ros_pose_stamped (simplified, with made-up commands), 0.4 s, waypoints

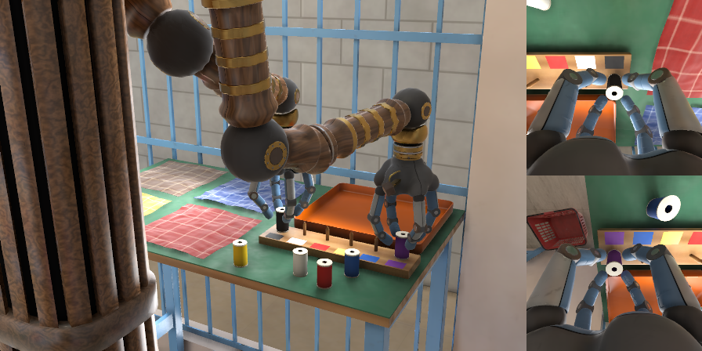R 533 -369 53, 0 0 -100, 70 71 0, 48, tips 0 -33 179, 34 0 179, 0 34 179, -34 0 179. L 530 -69 52, 0 0 -100, -72 70 0, 47, tips 0 33 178, 33 0 179, 0 -33 179, -34 0 179. Base. Camera -643 -750 618, 80 50 -33, 52 -85 -2
right_pose: {position: {x: 0.5331, y: -0.3691, z: 0.0526}, orientation: {x: -0.378, y: -0.926, z: 0.002, w: 0.001}}
right_gripper: {position: 0.0475}
right_thumb: {thumb_x: 0.0000, thumb_y: -0.0334, thumb_z: 0.1789}
right_index: {index_x: 0.0336, index_y: 0.0001, index_z: 0.1788}
right_middle: {middle_x: -0.0001, middle_y: 0.0337, middle_z: 0.1791}
right_ring: {ring_x: -0.0337, ring_y: 0.0000, ring_z: 0.1793}
left_pose: {position: {x: 0.5296, y: -0.0692, z: 0.0522}, orientation: {x: 0.390, y: -0.921, z: -0.001, w: 0.001}}
left_gripper: {position: 0.0470}
left_thumb: {thumb_x: 0.0000, thumb_y: 0.0333, thumb_z: 0.1784}
left_index: {index_x: 0.0334, index_y: 0.0001, index_z: 0.1787}
left_middle: {middle_x: 0.0000, middle_y: -0.0333, middle_z: 0.1787}
left_ring: {ring_x: -0.0336, ring_y: 0.0000, ring_z: 0.1786}
base: {forward: 0.0000, left: 0.0000, turn_left: 0.000}

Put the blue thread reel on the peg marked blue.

right_pose: {position: {x: 0.5316, y: -0.3677, z: 0.0825}, orientation: {x: -0.380, y: -0.925, z: 0.002, w: 0.001}}
right_thumb: {thumb_x: 0.0000, thumb_y: -0.0338, thumb_z: 0.1789}
right_index: {index_x: 0.0338, index_y: 0.0001, index_z: 0.1787}
right_middle: {middle_x: -0.0001, middle_y: 0.0338, middle_z: 0.1791}
right_ring: {ring_x: -0.0339, ring_y: 0.0000, ring_z: 0.1793}
left_pose: {position: {x: 0.5284, y: -0.0662, z: 0.0851}, orientation: {x: 0.390, y: -0.921, z: -0.001, w: 0.002}}
left_gripper: {position: 0.0471}
left_thumb: {thumb_x: 0.0000, thumb_y: 0.0336, thumb_z: 0.1784}
left_index: {index_x: 0.0333, index_y: 0.0001, index_z: 0.1787}
left_middle: {middle_x: 0.0000, middle_y: -0.0334, middle_z: 0.1786}
left_ring: {ring_x: -0.0333, ring_y: 0.0000, ring_z: 0.1786}
base: {forward: 0.0000, left: -0.0001, turn_left: 0.000}
